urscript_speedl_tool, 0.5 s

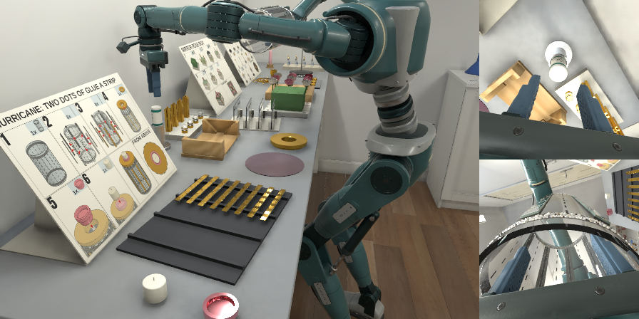R 91 101 1229, -42 1 -91, 5 100 -1, 82. L -255 275 1154, 0 100 0, -44 1 90, 50. Base. Camera 459, 0 40 92, 100 0 0

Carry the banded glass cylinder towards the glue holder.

speedl(in_tool([0.002, -0.075, -0.001, 0.12, 0.42, 0.28]), a=5) # right
rq_move(0) # right
speedl(in_tool([-0.001, 0.000, 0.017, 0.00, 0.00, 0.00]), a=5) # left
rq_move(138) # left
set_base([0.000, 0.000, 0.000])
